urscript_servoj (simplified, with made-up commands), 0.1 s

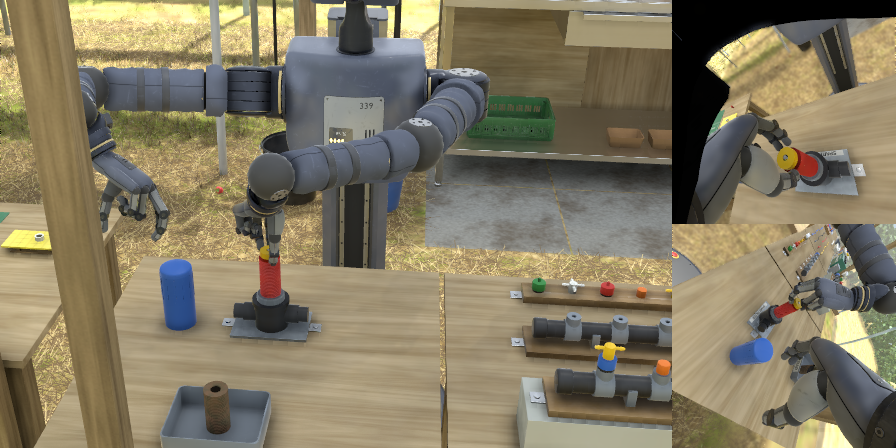R joints 112 78 -98 98 121 -76 -74, 489 -377 201, 28 -10 -95, 6 99 -9, 79, tips 15 -1 124, 23 94 125, 6 94 125, -10 40 66, -21 39 60. L joints 94 -15 -84 37 125 -105 -100, 483 -137 162, 0 1 -100, 93 36 0, 37, tips 16 -21 124, 24 -72 125, 6 -73 125, -10 -40 62, -22 -40 56. Torso joints 653. Base. Camera 1762 42 930, -87 -4 -49, -5 100 0
right: servoj([1.9546, 1.3662, -1.7181, 1.7024, 2.1048, -1.3348, -1.2870])
right: rq_move(44)
right: set_thumb([0.015, -0.001, 0.124])
right: set_index([0.023, 0.094, 0.125])
right: set_middle([0.006, 0.094, 0.125])
right: set_ring([-0.010, 0.040, 0.066])
right: set_little([-0.021, 0.039, 0.060])
left: servoj([1.6376, -0.2686, -1.4660, 0.6425, 2.1770, -1.8323, -1.7404])
left: rq_move(158)
left: set_thumb([0.016, -0.021, 0.124])
left: set_index([0.024, -0.072, 0.125])
left: set_middle([0.006, -0.073, 0.125])
left: set_ring([-0.010, -0.040, 0.062])
left: set_little([-0.022, -0.040, 0.056])
set_torso([0.653])
set_base([0.000, 0.000, 0.0000])

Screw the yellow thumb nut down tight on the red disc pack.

right: servoj([1.9570, 1.3648, -1.7167, 1.7028, 2.1046, -1.3373, -1.2836])
right: rq_move(45)
right: set_thumb([0.015, 0.000, 0.124])
right: set_ring([-0.010, 0.040, 0.065])
left: servoj([1.6379, -0.1428, -1.4799, 0.8497, 2.2124, -1.6387, -1.4902])
left: rq_move(157)
left: set_thumb([0.016, -0.022, 0.124])
left: set_index([0.024, -0.073, 0.125])
left: set_ring([-0.010, -0.040, 0.065])
left: set_little([-0.022, -0.040, 0.058])
set_torso([0.652])
set_base([0.000, 0.000, -0.0002])
